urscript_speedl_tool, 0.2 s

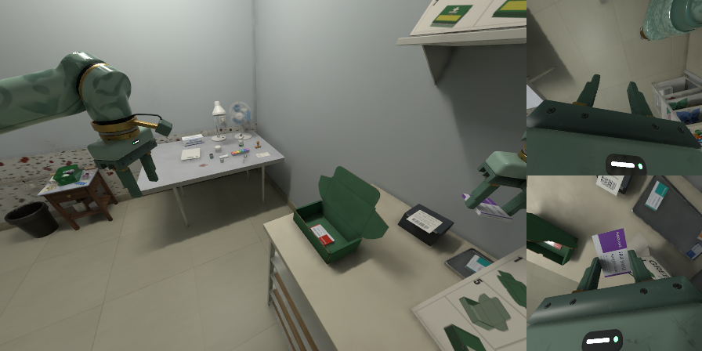R 497 270 282, 7 99 13, 92 -2 -39, 49. L -279 247 331, -1 100 0, -11 0 -99, 50. Base. Head 6 34. Camera 1419, 0 56 83, 100 0 0

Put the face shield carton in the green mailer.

speedl(in_tool([-0.081, -0.280, 0.071, 0.08, 0.00, -0.62]), a=5) # right
rq_move(152) # right
speedl(in_tool([0.000, 0.000, 0.000, 0.00, 0.00, 0.00]), a=5) # left
rq_move(140) # left
set_base([0.000, 0.000, 0.00])
set_head([0.00, 0.00])
